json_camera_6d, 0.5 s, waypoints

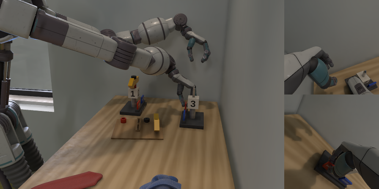R 244 51 1478, -3 100 2, 98 4 -22, 3, tips 21 46 153, 34 69 155, 8 70 154. L 316 -205 1519, -8 99 -8, -98 -6 20, 41, tips 21 -28 153, 30 -88 154, 6 -89 154. Base. Camera 549, 0 -96 -29
{"right": {"position": [0.244, 0.051, 1.478], "rotation": [0.220, -0.012, 0.976, 0.975, 0.037, -0.219], "gripper": 0.003, "thumb": [0.021, 0.046, 0.153], "index": [0.034, 0.069, 0.155], "middle": [0.008, 0.070, 0.154]}, "left": {"position": [0.316, -0.205, 1.519], "rotation": [-0.196, -0.095, -0.976, -0.977, -0.063, 0.202], "gripper": 0.041, "thumb": [0.021, -0.028, 0.153], "index": [0.030, -0.088, 0.154], "middle": [0.006, -0.089, 0.154]}, "base": [0.000, 0.000, 0.000]}

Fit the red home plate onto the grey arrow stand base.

{"right": {"position": [0.243, 0.064, 1.476], "rotation": [0.224, -0.108, 0.969, 0.974, 0.041, -0.221], "gripper": 0.000, "thumb": [0.024, 0.062, 0.148], "index": [0.032, 0.061, 0.152], "middle": [0.008, 0.063, 0.151]}, "left": {"position": [0.316, -0.205, 1.518], "rotation": [-0.196, -0.095, -0.976, -0.977, -0.063, 0.202], "gripper": 0.041, "thumb": [0.022, -0.028, 0.153], "index": [0.030, -0.089, 0.154], "middle": [0.006, -0.089, 0.154]}, "base": [-0.001, 0.000, 0.000]}
